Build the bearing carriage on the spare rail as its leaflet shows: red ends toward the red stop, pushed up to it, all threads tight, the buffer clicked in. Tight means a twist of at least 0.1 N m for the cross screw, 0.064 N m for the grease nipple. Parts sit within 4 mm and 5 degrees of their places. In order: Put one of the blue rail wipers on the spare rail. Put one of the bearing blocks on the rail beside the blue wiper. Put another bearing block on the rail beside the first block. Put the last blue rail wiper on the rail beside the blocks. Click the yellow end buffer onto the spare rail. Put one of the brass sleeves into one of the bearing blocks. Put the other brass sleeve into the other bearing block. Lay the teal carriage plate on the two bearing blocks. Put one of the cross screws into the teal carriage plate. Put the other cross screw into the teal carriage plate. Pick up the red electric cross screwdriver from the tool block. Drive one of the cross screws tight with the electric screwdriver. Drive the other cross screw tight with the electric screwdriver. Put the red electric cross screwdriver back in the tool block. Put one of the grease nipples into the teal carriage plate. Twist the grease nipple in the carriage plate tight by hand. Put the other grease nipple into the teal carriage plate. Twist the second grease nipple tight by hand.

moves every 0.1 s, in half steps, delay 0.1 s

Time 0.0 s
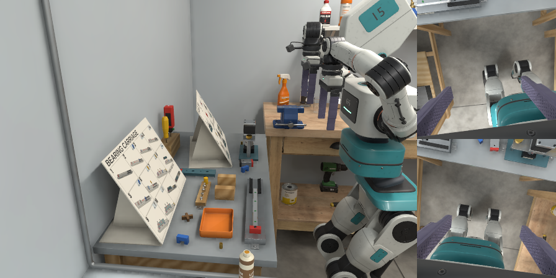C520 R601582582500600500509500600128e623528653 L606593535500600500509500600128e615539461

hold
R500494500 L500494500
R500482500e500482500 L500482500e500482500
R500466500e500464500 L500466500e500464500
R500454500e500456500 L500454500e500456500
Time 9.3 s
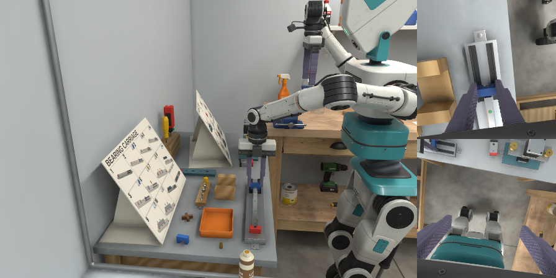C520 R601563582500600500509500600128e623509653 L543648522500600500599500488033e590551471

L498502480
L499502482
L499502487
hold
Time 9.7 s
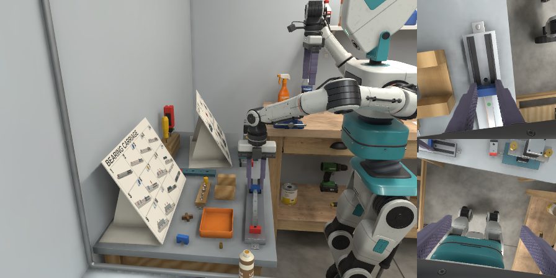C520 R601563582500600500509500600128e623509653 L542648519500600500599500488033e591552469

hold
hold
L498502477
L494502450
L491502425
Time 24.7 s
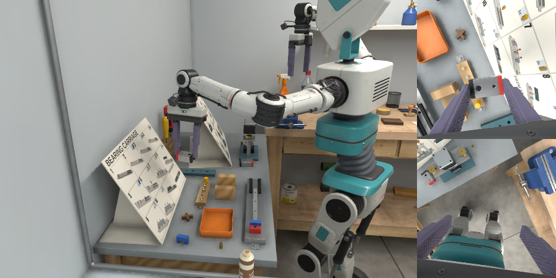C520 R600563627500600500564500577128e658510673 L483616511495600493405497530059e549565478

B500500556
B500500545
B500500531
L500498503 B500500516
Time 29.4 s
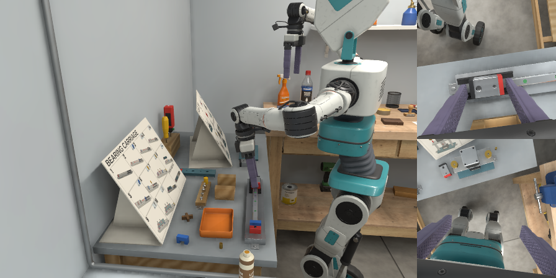C520 R592563619500600500552500585128e643510673 L543647528520598497488499401071e563567465

L500496500504516501507
L500494500508534503500
L500496500511556506500
L500500500513574507500
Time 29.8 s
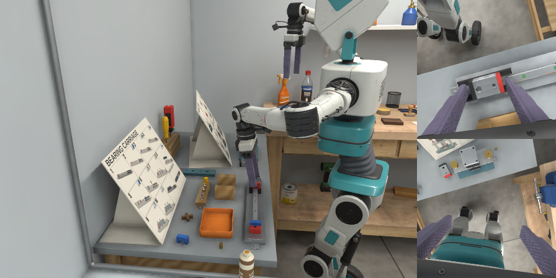C520 R592563619500600500552500585128e643510673 L543646528517598497463504407071e564568464

L500500500514584509500
L500500500513588510500
L500502500510588510500
L500502500510588510500
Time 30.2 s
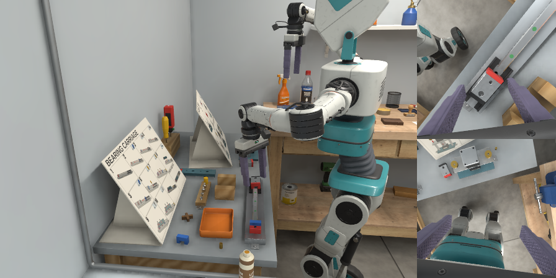C520 R592563619500600500552500585128e643510673 L543647528508600498414506450078e567568462

L500500500507586510500
L500502500504578510500
L500506500503558506500
L500510500501536504460
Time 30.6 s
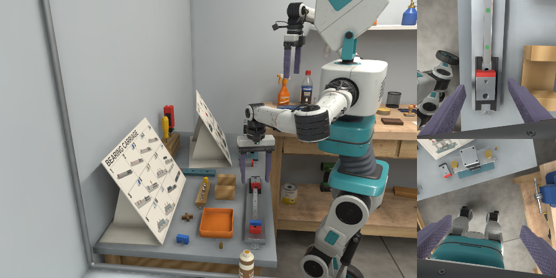C520 R592563619500600500552500585128e643510673 L543647528501600499400501505078e570569460

L500506500500516503460
L500502500500504500460
L500500500
hold
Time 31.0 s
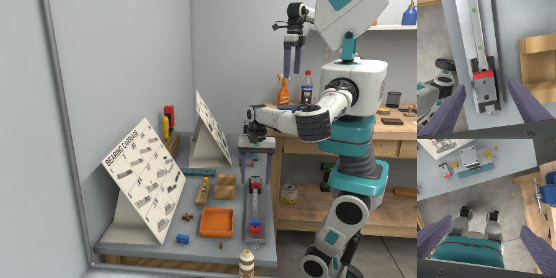C520 R592563619500600500552500585128e643510673 L543648528500600499401500513064e571569460

L500500500500500500460
L500500500500500500460
L500500500500500500490
L500500500500500500490
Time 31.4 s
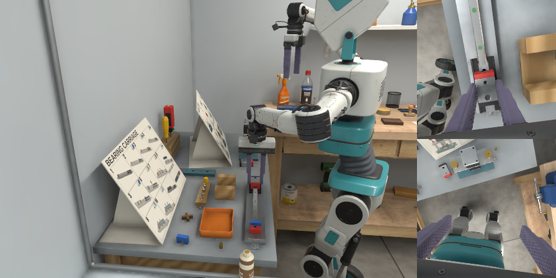C520 R592563619500600500552500585128e643510673 L544648528500600499401500513034e571569460

L500498500500500500490
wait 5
L499500493
L497502486e516508493
L497502483e521510490
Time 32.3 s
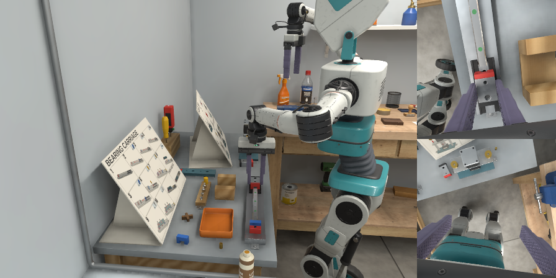C520 R592563619500600500552500585128e643510673 L543649527500600500401500513034e572570459

L497498483
L499498482
L500500483
hold
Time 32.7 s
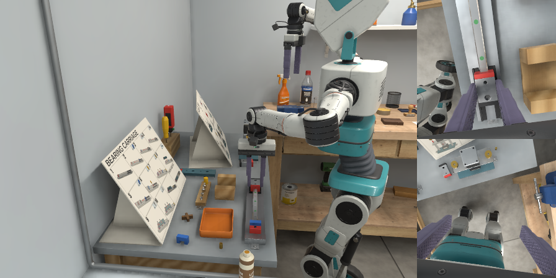C520 R592563619500600500552500585128e643510673 L543649523500600500401500513034e576571457

L500498497
hold
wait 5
L498498480
L495498455
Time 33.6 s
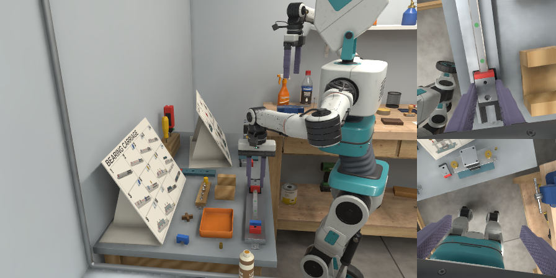C520 R592563619500600500552500585128e643510673 L543649522500600500401500513034e578571456

L493498432
L492498416e575520477
L489498408
L489498408
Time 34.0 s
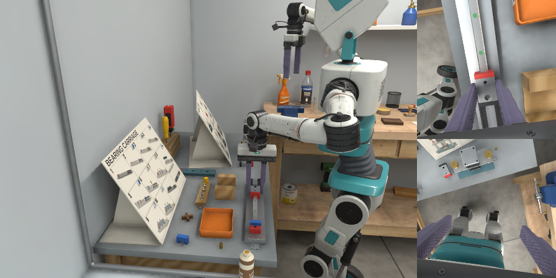C520 R592563619500600500552500585128e643509673 L541649506500600500401500513034e594575451

L490498406
L490498406e552510494
L490498409e540512498
L490498415e530506499
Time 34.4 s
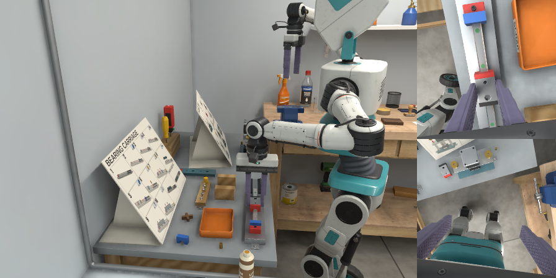C520 R592563619500600500552500585128e643510673 L538649486500600500401500513034e605576450

L494498433
L497498453
L498498469
L499498479
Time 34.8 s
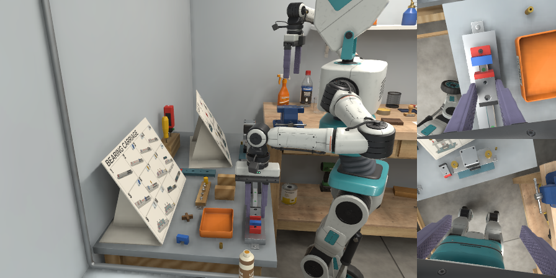C520 R592563619500600500552500585128e643510673 L536649472499600500401499513034e608576449

L500498489
hold
hold
hold
